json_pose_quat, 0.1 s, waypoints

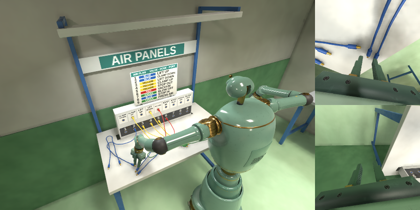R 327 -495 208, 41 12 -91, -26 97 1, 31. L 281 666 57, -17 28 -94, -88 -47 1, 27. Base. Camera -474 802 1079, 76 -33 -55, -43 -90 -4
{"right": {"position": [0.327, -0.495, 0.208], "rotation": [0.215, -0.127, 0.968, 0.034], "gripper": 0.031}, "left": {"position": [0.281, 0.666, 0.057], "rotation": [0.079, -0.844, 0.509, 0.146], "gripper": 0.027}, "base": [0.000, 0.000, 0.000]}

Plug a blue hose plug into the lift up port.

{"right": {"position": [0.326, -0.496, 0.208]}, "left": {"position": [0.282, 0.667, 0.027], "rotation": [0.072, -0.846, 0.513, 0.129]}}
